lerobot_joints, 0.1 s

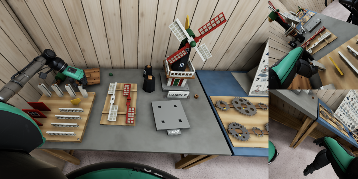R joints -48 -1 46 108 68 -51 -64, 115 -449 797, 1 1 -100, 100 0 1, 96, tips 15 -12 123, 21 106 124, 4 106 125, -13 107 122, -28 104 102. L joints 24 55 -15 61 93 -86 -93, 430 457 934, 0 -1 -100, -26 96 0, 8, tips 15 -29 124, 16 -60 125, 6 -44 73, -10 -40 65, -21 -39 58. Torso joints 399. Base. Head 17 49. Camera 79 23 1454, 62 19 -76, 30 -96 0
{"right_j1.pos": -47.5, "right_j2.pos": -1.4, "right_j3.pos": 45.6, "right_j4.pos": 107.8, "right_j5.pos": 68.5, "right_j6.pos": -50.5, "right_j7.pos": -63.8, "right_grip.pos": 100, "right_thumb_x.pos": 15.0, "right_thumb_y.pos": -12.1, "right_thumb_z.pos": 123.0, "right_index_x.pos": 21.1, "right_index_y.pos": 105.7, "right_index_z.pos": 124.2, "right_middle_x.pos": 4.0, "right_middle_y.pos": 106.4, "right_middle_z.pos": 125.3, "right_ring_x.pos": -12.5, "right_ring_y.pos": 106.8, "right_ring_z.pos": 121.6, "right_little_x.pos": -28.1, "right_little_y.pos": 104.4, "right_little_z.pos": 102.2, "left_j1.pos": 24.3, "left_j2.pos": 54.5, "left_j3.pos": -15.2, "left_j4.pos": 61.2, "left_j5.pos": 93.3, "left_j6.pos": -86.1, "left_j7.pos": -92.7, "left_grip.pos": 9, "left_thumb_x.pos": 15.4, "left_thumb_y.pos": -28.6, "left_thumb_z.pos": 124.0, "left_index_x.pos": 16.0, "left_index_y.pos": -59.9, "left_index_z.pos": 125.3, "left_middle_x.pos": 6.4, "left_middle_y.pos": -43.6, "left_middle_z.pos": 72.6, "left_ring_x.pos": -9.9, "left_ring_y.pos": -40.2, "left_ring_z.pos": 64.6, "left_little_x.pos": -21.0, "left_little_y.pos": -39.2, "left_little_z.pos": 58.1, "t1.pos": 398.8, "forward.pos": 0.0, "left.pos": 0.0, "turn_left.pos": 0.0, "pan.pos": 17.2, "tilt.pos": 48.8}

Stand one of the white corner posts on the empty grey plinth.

{"right_j1.pos": -47.5, "right_j2.pos": -1.4, "right_j3.pos": 45.6, "right_j4.pos": 107.8, "right_j5.pos": 68.5, "right_j6.pos": -50.5, "right_j7.pos": -63.8, "right_grip.pos": 100, "right_thumb_x.pos": 14.9, "right_thumb_y.pos": -12.0, "right_thumb_z.pos": 123.1, "right_index_x.pos": 21.1, "right_index_y.pos": 105.6, "right_index_z.pos": 124.3, "right_middle_x.pos": 3.9, "right_middle_y.pos": 106.3, "right_middle_z.pos": 125.3, "right_ring_x.pos": -12.6, "right_ring_y.pos": 106.7, "right_ring_z.pos": 121.6, "right_little_x.pos": -28.2, "right_little_y.pos": 104.3, "right_little_z.pos": 102.2, "left_j1.pos": 24.1, "left_j2.pos": 54.9, "left_j3.pos": -15.0, "left_j4.pos": 62.0, "left_j5.pos": 93.5, "left_j6.pos": -86.4, "left_j7.pos": -92.1, "left_grip.pos": 0, "left_thumb_x.pos": 17.3, "left_thumb_y.pos": -48.8, "left_thumb_z.pos": 117.5, "left_index_x.pos": 19.0, "left_index_y.pos": -41.0, "left_index_z.pos": 117.2, "left_middle_x.pos": 6.4, "left_middle_y.pos": -43.6, "left_middle_z.pos": 69.7, "left_ring_x.pos": -9.9, "left_ring_y.pos": -40.2, "left_ring_z.pos": 61.7, "left_little_x.pos": -20.0, "left_little_y.pos": -39.2, "left_little_z.pos": 55.2, "t1.pos": 398.9, "forward.pos": 0.1, "left.pos": 0.1, "turn_left.pos": 0.0, "pan.pos": 17.1, "tilt.pos": 48.7}
